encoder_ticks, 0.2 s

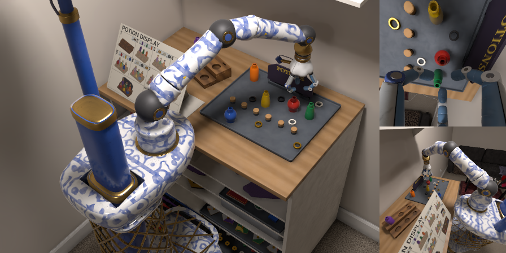R joints 16 55 -19 61 18 67 -17, 608 -254 128, 1 1 -100, 96 -29 1, 36, tips 0 -26 133, 22 12 132, -22 13 132. Torso joints 587. Base. Camera -718 -935 1409, 50 49 -71, 65 -76 -7
2226,2672,1830,2737,2248,2808,1854,36,0,-26,133,22,12,132,-22,13,132,587,0,0,2048

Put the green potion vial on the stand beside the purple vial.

2282,2725,1835,2663,2248,2825,1821,35,0,-26,133,22,12,133,-22,12,132,587,0,0,2048
